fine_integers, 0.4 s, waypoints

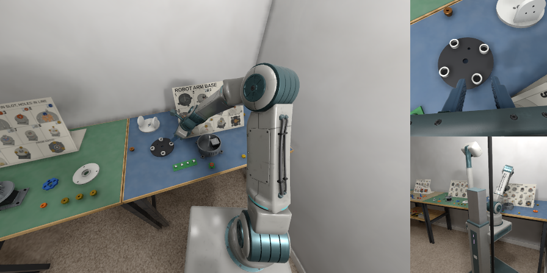R 504 343 77, 8 62 -78, 99 -13 0, 41. Base. Head 2 48. Camera 3 153 643, 67 2 -74, 4 -100 0
50398,34288,7711,-19684,-17231,-6897,4053,0,0,0,351,8375

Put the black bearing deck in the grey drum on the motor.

50326,35393,6935,-19608,-16551,-7528,4053,1,0,0,344,8347
